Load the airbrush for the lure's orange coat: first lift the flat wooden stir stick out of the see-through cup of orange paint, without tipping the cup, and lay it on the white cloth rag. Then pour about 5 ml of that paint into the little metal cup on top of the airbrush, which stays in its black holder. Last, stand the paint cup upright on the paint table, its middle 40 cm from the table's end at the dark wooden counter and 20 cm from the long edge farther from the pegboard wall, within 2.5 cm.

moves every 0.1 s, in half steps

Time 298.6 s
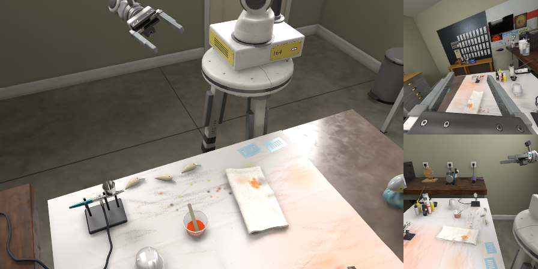C542 R475606455563507422426535443080e479533530

hold
R499502497
R496508488501502503500
R492520473499504504500
R486534454500506507500e482514470
R483550437502508511500e476520454
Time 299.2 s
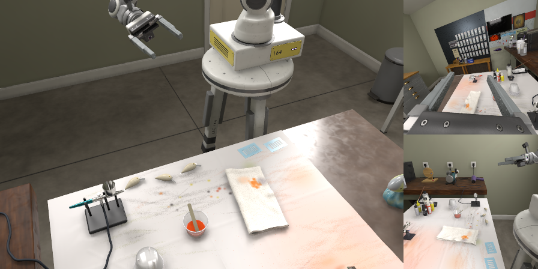C542 R473610450561508421423533445080e476535528

R481564419504510515500e474524443
R483580408506512516500e470532434
R485596398511512520500e472536420
R493612393514512522500e477540409
R499622395516510526500e484542399
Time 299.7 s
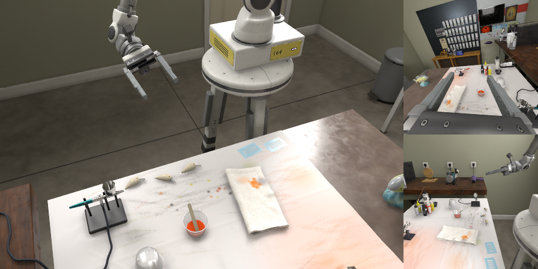C542 R470631427551522417415524454080e469544509

R508632401521508526500e492544395
R515638408524506529500e503544390
R523642421527504531500e513544393
R528636439527502531500e521542398
R530626453526500530500e527540404
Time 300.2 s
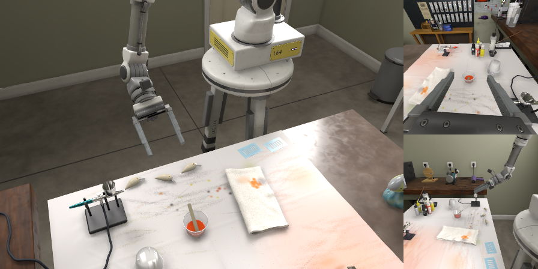C542 R474665406540549422409511460080e470556483

R529610464525498527500e531536417
R527596475523496523500e531534427
R520576485518496520500e530524443
R516556491514496515500
R511534495509498508500
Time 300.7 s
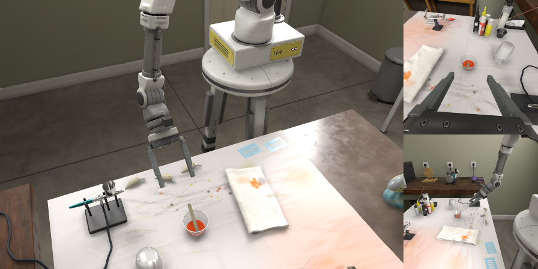C542 R480686400532567433409501458080e477564466

hold
R502502501502500501500
hold
R500500500
hold
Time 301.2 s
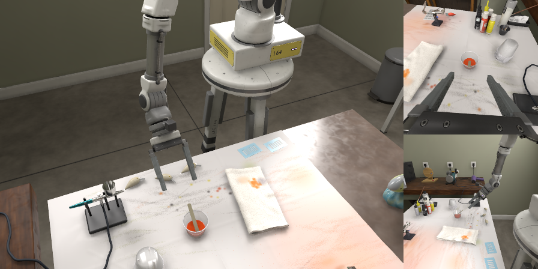C542 R481689400531570435409500457080e478564465

R501502498500500500460
R506506492500500500460
R511514484500500500460
R518526474500502500469
R523532467
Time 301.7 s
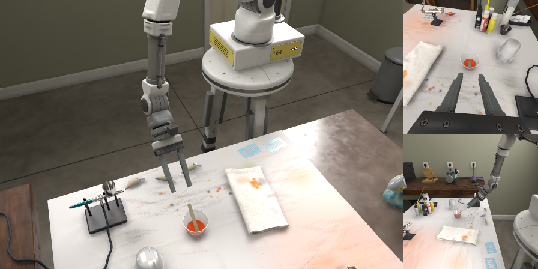C542 R483692397530570435409500458030e478567463

R526536462
R521532463
R516528473
R510520478
R507514486
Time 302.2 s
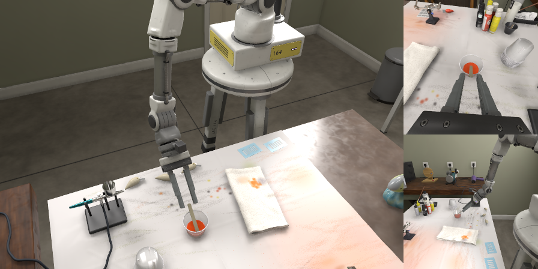C542 R488699389530570435409500458028e480575458

R503508492
hold
hold
R500500500500500500472
hold
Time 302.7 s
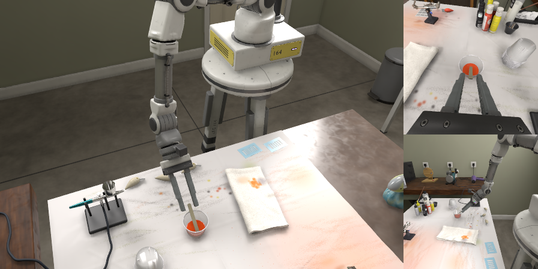C542 R488700388530570435409500458021e480576457

hold
hold
hold
hold
hold
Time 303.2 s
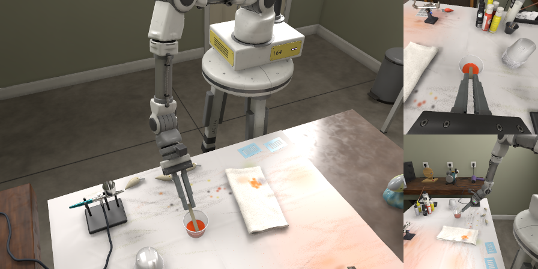C542 R488700388530570435409500458009e480576457

hold
R499494502
R498486503
R498466506496500499500
R502450508492500497500
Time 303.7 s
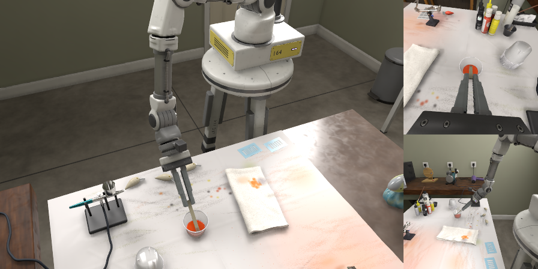C542 R488696389530568434409500458009e480573458

R511440512487500494500
R530446520486498493500
R555466533486496493500
R577486543486494493500
R590502550487494494500
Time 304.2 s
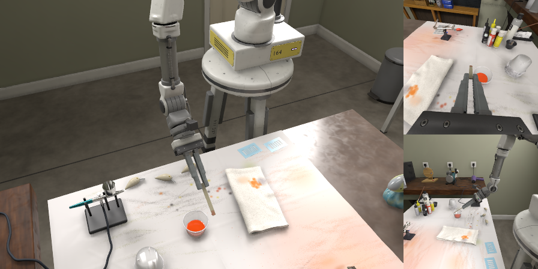C542 R500687396536558427410500456009e479566463

R591510551487494494500
R590520550486494493500
R585528546484496491500
R577534543481496489500
R572538540479496488500
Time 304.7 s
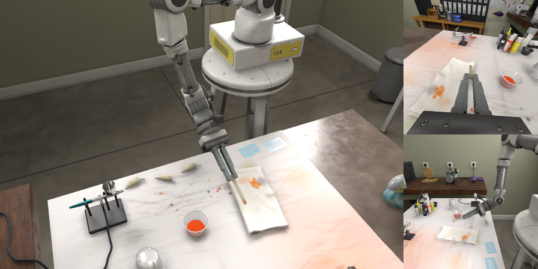C542 R521693408542545421412500453009e475578461

R567542536479496488500
R562540533481496489500
R550530527486498493500
R532520517491498496500
R516508509
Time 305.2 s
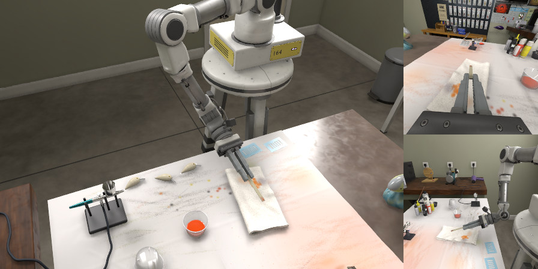C542 R533700415547531417413500451009e472600461

R505504503
hold
hold
R500500500
R500502500
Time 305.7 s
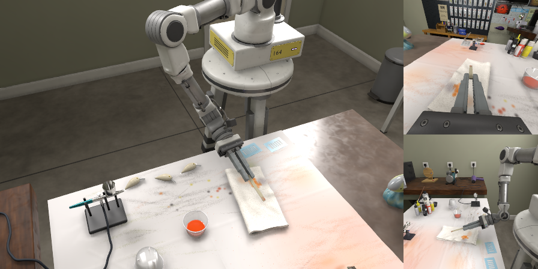C542 R533700415547531417413500451009e473601461

R500506500
R500514500
R500520500
R500522500
R500518500
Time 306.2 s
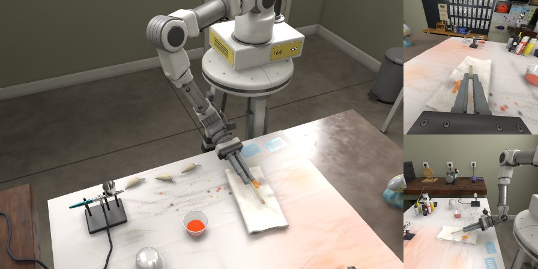C542 R533704415547531417413500451009e473605461

R500512500500500500517
hold
hold
hold
hold
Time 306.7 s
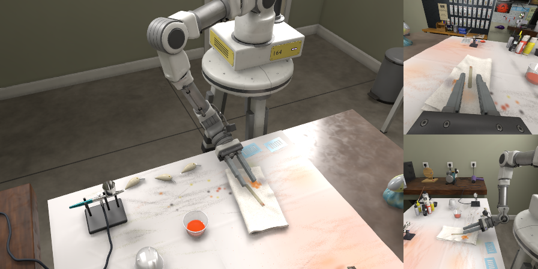C542 R533705415547531417413500451026e473606461

hold
R499490502500500500514
R497478501
R493464500500504500500
R485458494503508499540
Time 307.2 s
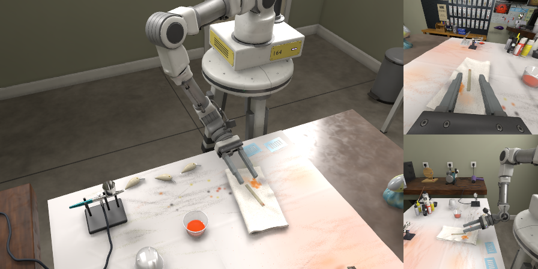C542 R533701415546532417412500452046e472602461

R470464487507516500500
R457478475511524502500e493460510
R447490468512530504500e494466508
R440494464515534503500e499468504
R437496464515536503500e503466499
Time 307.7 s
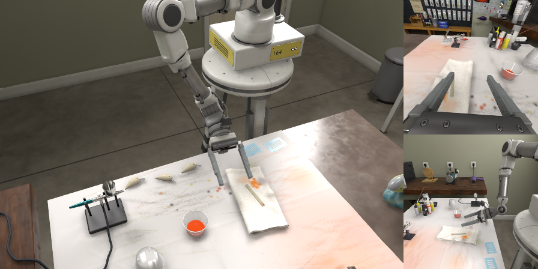C542 R522696409528540413405502470080e471592463

R437498464515536503500
R439500465515534503500
R437498464515534503500
R437500464515532503500
R437502464512528504500
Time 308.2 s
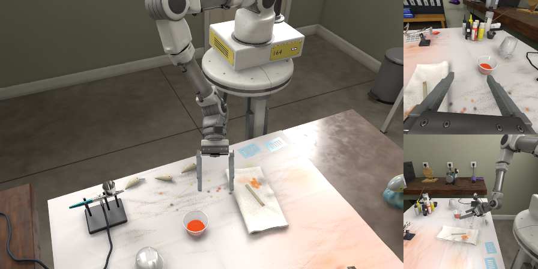C542 R507696400501551414400501500080e474584461

R438508462508520503500e504486498
R444512464506512502500
R454514471
R470510480
R484506491
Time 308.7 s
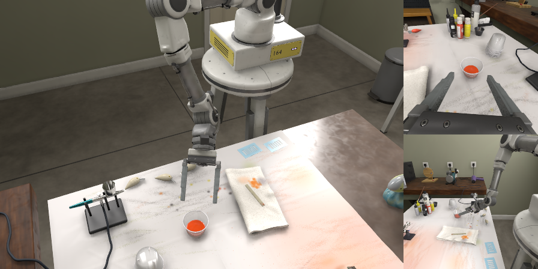C542 R494699392492555417400500510080e475583460

hold
hold
hold
R498506492
R498514479
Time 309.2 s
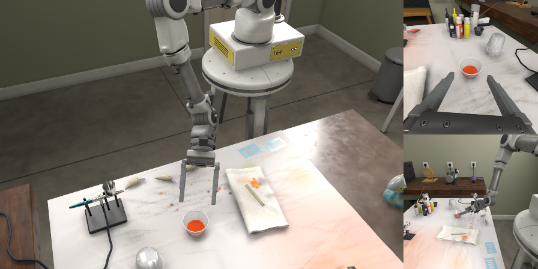C542 R493699391492555417400500510080e475583460

R497524462
R495530451
R495534448
R495532451
R496526461e508532488
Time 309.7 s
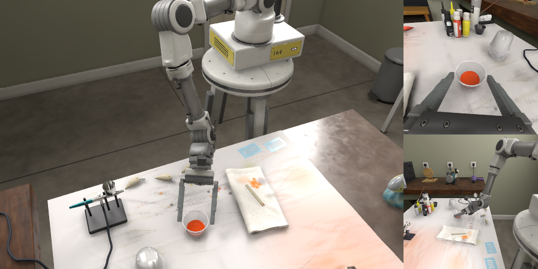C542 R492707379492555417400500510080e478591456

R497520469
R498514479
R499510487
R499504494
hold
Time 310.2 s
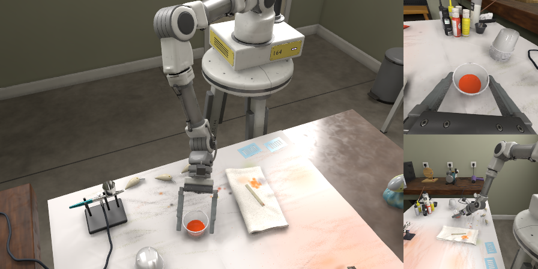C542 R492710375492555417400500510080e479595454

hold
R500500500500500500497
R499500502500500500496
hold
R500500500500500500497
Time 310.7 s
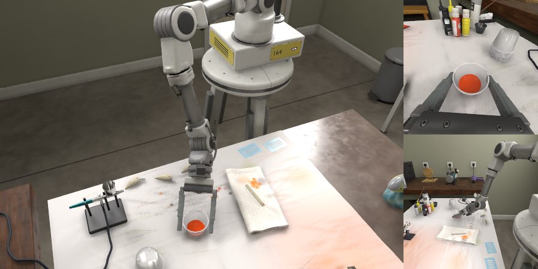C542 R492710375492555417400500510076e479595454

hold
R500500500500500500497
hold
R500500500500500500497
hold
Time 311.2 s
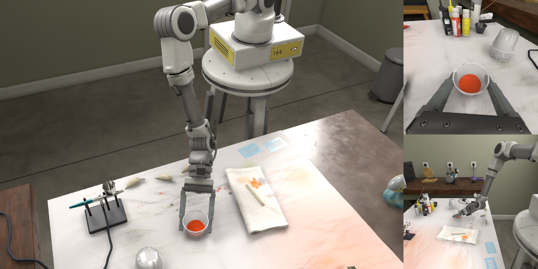C542 R492710375492555417400500510067e479595454

R498500499500500500497
hold
R500500500500500500497
hold
hold
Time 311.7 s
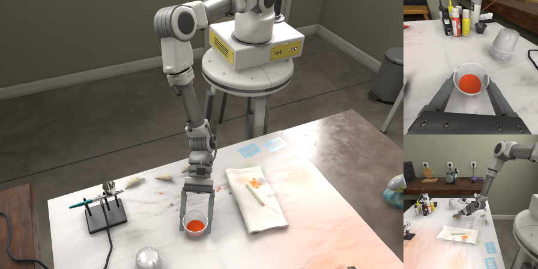C542 R492710375492555417400500510063e479595454

hold
hold
R500496500
R499490502
R494474501
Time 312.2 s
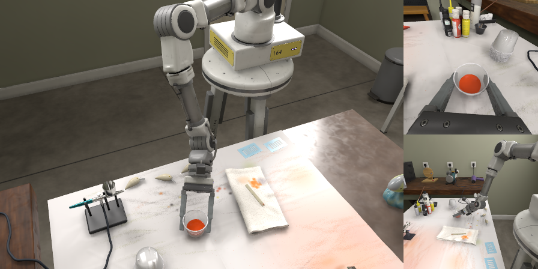C542 R492708375492555417400500510062e479594454

R489458505
R484436509500502500500
R478422514e489424526
R470418518501502498500e484422537
R460422523504502498500e485420543
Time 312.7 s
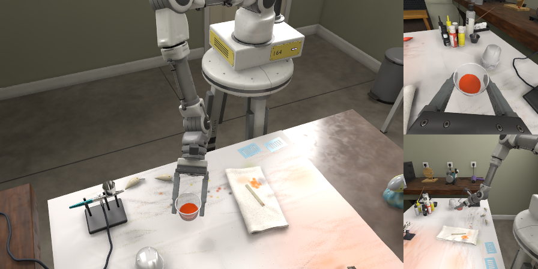C542 R487693378491556417401500511062e477579459

R448432530508504498500e492418543
R438448537516504499500
R425466545521504498500e504432537
R417474550525504495500e510436531
R413480552525504495500e502450536
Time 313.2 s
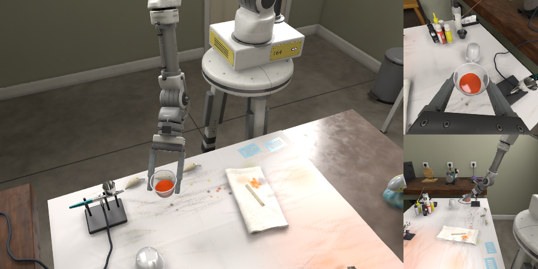C542 R471681387490567426401500514062e477561469

R412480554525504495500e491460545
R413482556525504495500
R414480555525504495500
R415482553527504497500
R416480551527504497500
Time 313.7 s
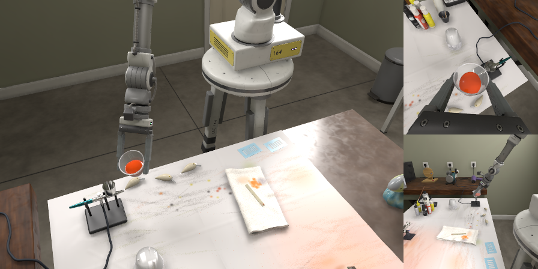C542 R447676402490583445402500518062e470555485

R427486542527504497500
R441494530525504495500
R460504509525502495500
R475510495526500494500
R489514485523500494500
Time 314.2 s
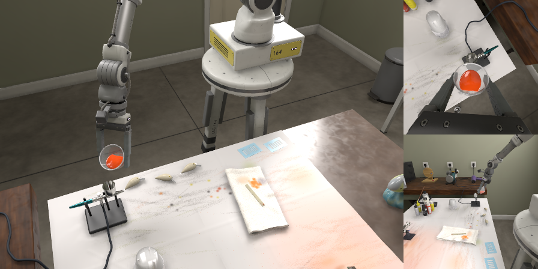C542 R435676406493593465402500520062e463562492

R495514482519500496500
R499512484514500497500
R500506490508500498500
hold
R501500498502500501500
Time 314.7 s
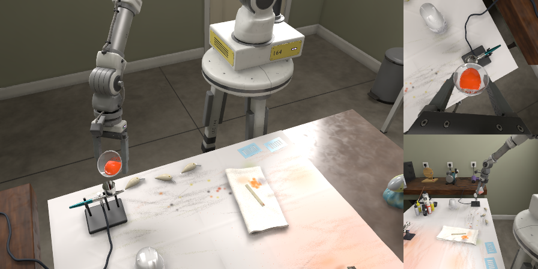C542 R435678403495596473402500520062e464567485

hold
hold
hold
hold
hold
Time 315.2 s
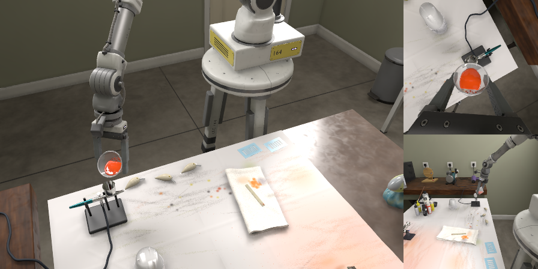C542 R435678403494596473402500520062e464567485

hold
hold
hold
hold
hold
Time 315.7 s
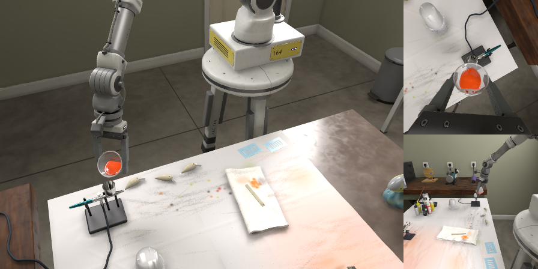C542 R435678403494596473402500520062e464567485

R498504499507500497500
R499508497512500496500
R499512494518500495500
R499512494519500496500
R499508497522500496500
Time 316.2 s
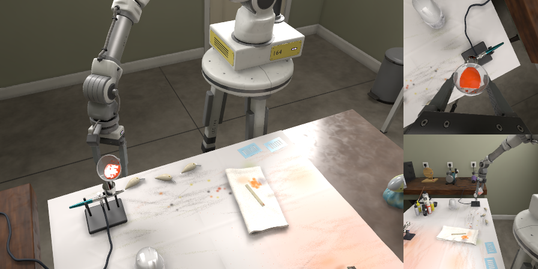C542 R435680402497599486402500520062e465572479

R500502500522500496500
R500498500519500496500
R499498502517500497500
R500498500514500497500
R500498500511500498500
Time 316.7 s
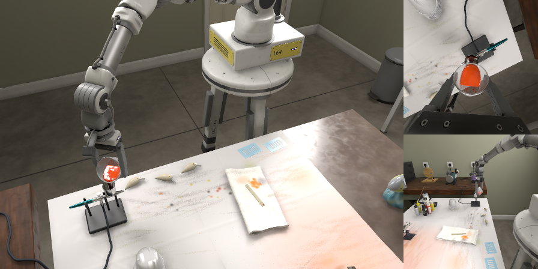C542 R435679402500600501402500520062e468578471

R500498500508500498500
R500500500506500499500
hold
R500500500
hold
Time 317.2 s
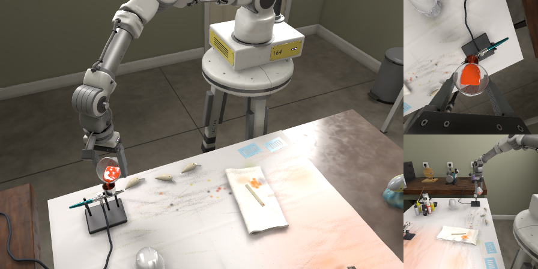C542 R435680402501600504402500520062e469580469

hold
hold
hold
hold
hold
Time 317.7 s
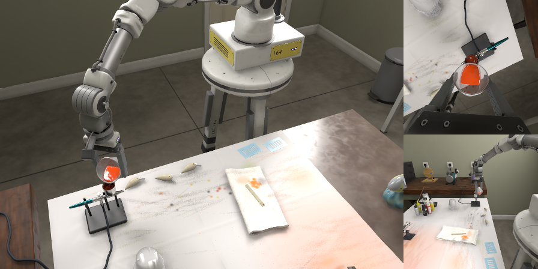C542 R435679402501600504402500520062e469580469

hold
hold
hold
hold
R500502500493500503500
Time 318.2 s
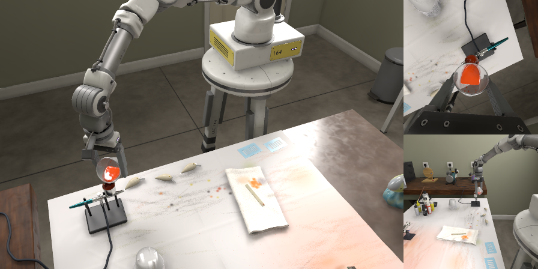C542 R435680402501600504402500520062e469580469

R500502500485500504500
R499502502475500505500
R500502500472500505500
R500498500472500505500
R501494498478500504500
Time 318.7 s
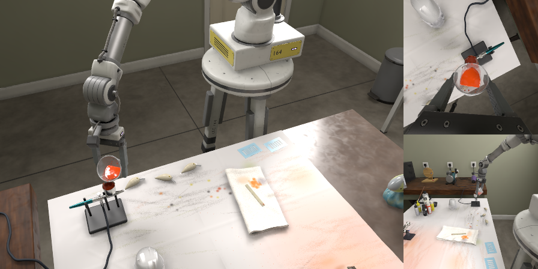C542 R435680402496598483402500520062e465572478

R500496500486500503500
R501498498
R501500498498500499500
hold
hold
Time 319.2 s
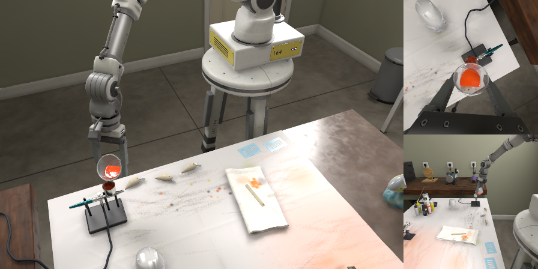C542 R435679402496598479402500520062e464570482

hold
hold
hold
hold
hold
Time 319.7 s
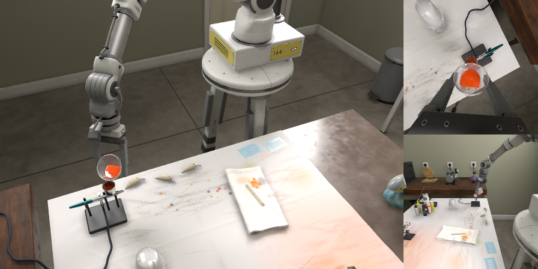C542 R435679402496598479402500520062e464570482

hold
hold
R499498504496500502500e503488502
R502496508491500503500
R503490514485500504500
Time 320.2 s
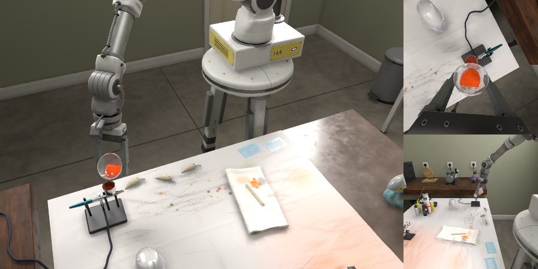C542 R435679403495597475402500520062e464568483

R504486519478500504500
R509484523472500505500
R515486525467498506500
R530494516467498506500
R547506503469496506500
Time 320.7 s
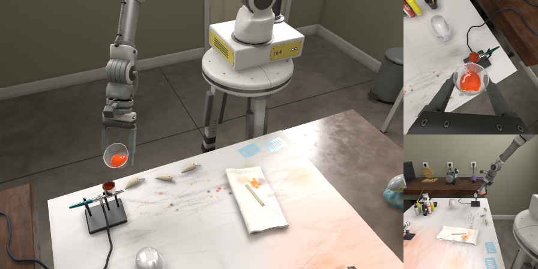C542 R439676408491587451402500519062e463560494

R570520487471494504500
R582530476472492502500
R590536472473492503500e536502420
R591536470473492503500
R590536472473492503500
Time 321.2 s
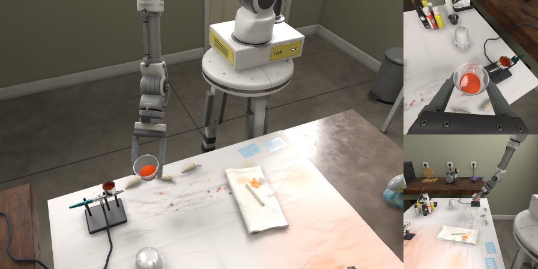C542 R460684402492573432401501512062e471558480

R591538473473492503500
R590538472475494505500
R587540472475494505500e501570452
R576544477479494502500
R564548481484494501500
